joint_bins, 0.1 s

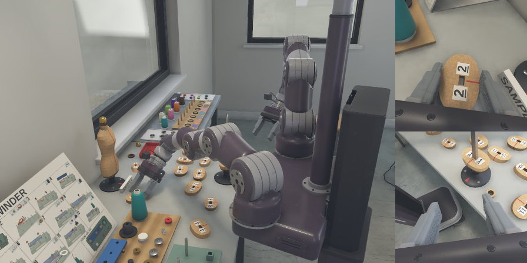R joints 70 17 42 90 -152 -76 -161, 236 -376 157, 21 73 -65, 96 -29 -1, 66. L joints -33 80 23 16 133 -83 124, 573 48 22, 21 74 -64, 96 -27 0, 58. Torso joints 691. Base. Camera -178 877 756, 46 -79 -41, -87 -49 -3

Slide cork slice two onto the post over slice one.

128 128 130 127 128 129 128 178 128 124 128 133 128 129 129 132 130 128 128 128
